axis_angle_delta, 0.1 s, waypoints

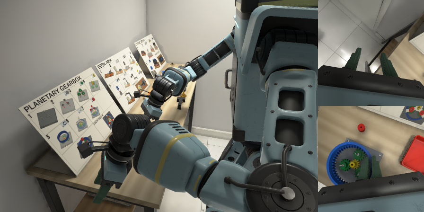R 426 114 70, 40 30 -87, 60 -80 0, 6. L 409 477 123, 42 24 -87, 48 -88 -1, 50. Base. Camera 160 769 576, 23 -84 -49, -96 -27 0

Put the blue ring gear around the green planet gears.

right position: 0.1 0.1 -0.8; rotation: -0.18 -0.02 -0.98 0.5; gripper: 0.0
left position: 0.0 0.0 -0.1
base: 0.0 0.0 0.0
